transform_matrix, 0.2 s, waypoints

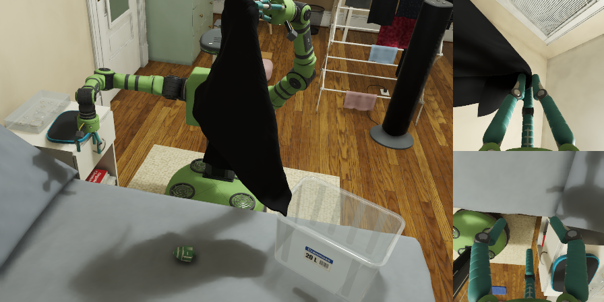R 414 -460 198, 11 0 -99, 61 -79 7, 82. L 523 167 876, 81 -53 25, 40 81 43, 13. Camera 1692 280 1222, -80 -11 -58, -18 98 6
right matrix: 0.783 0.612 0.108 0.414 0.616 -0.788 0.001 -0.460 0.085 0.065 -0.994 0.198; gripper: 0.082
left matrix: 0.428 0.401 0.810 0.523 0.246 0.810 -0.532 0.167 -0.870 0.427 0.248 0.876; gripper: 0.013

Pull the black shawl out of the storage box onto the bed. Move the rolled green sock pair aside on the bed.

right matrix: 0.863 0.498 0.084 0.402 0.500 -0.866 -0.002 -0.499 0.072 0.043 -0.997 0.204
left matrix: 0.379 0.502 0.778 0.521 0.190 0.780 -0.596 0.166 -0.906 0.373 0.200 0.854; gripper: 0.008
